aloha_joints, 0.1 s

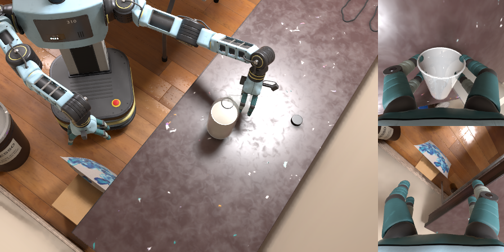R joints 105 -19 -79 21 -91 105 131, 550 55 108, 0 0 -100, 0 100 0, 112, tips 19 -66 131, 19 66 131, -19 66 131, -19 -66 131. L joints 79 60 -20 32 -126 103 -61, 493 647 63, 34 -17 -92, 85 -36 38, 65, tips 19 42 131, 19 -40 131, -19 -38 131, -19 37 131. Torso joints 431. Camera 1103 247 1434, -37 11 -92, 17 98 5
[1.372, 1.051, -0.344, 0.560, -2.202, 1.800, -1.062, 0.59, 0.019, 0.042, 0.131, 0.019, -0.040, 0.131, -0.019, -0.038, 0.131, -0.019, 0.037, 0.131, 1.834, -0.334, -1.375, 0.367, -1.581, 1.840, 2.295, 1.00, 0.019, -0.066, 0.131, 0.019, 0.066, 0.131, -0.019, 0.066, 0.131, -0.019, -0.066, 0.131, 0.431]

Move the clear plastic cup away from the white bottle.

[1.237, 1.124, -0.194, 0.616, -2.021, 1.759, -1.133, 0.45, 0.019, 0.038, 0.131, 0.019, -0.035, 0.131, -0.019, -0.033, 0.131, -0.019, 0.034, 0.131, 1.834, -0.334, -1.375, 0.367, -1.581, 1.840, 2.295, 1.00, 0.019, -0.066, 0.131, 0.019, 0.066, 0.131, -0.019, 0.066, 0.131, -0.019, -0.066, 0.131, 0.431]
